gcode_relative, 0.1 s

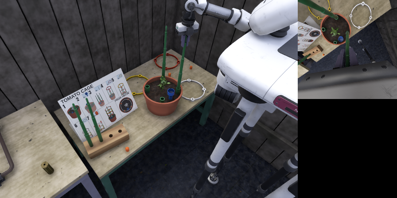R 606 -107 527, 0 0 -100, -40 -92 0, 13. Base. Camera -2 678 1153, 51 -43 -74, -65 -76 0

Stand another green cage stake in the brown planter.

G91 G1 X0.1 Y0.2 Z-3.3 A0.0 B0.0 C0.0 S0.4
